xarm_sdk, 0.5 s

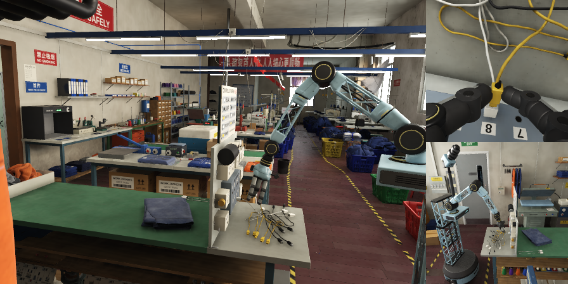R 771 129 162, 28 15 -95, -49 87 -1, 9, tips 0 -17 175, 30 95 176, 0 15 177, -30 94 176. Base. Camera 139 1655 702, 50 -85 -15, -86 -51 3
arm.set_servo_cartesian([771.1, 128.9, 162.0, -179.2, 18.6, -150.3])
arm.set_gripper_position(49)
arm.move_thumb(0.0, -17.5, 175.3)
arm.move_index(30.3, 94.6, 176.1)
arm.move_middle(0.0, 14.6, 177.0)
arm.move_ring(-30.3, 94.4, 176.5)
base.move(0.0, 0.0, 0.0)

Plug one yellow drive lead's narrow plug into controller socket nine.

arm.set_servo_cartesian([816.6, 92.9, 159.4, -180.3, 20.0, -151.8])
arm.set_gripper_position(0)
arm.move_thumb(0.0, -8.0, 171.8)
arm.move_index(30.3, 95.1, 176.0)
arm.move_middle(0.0, 0.3, 170.6)
arm.move_ring(-30.3, 94.1, 176.7)
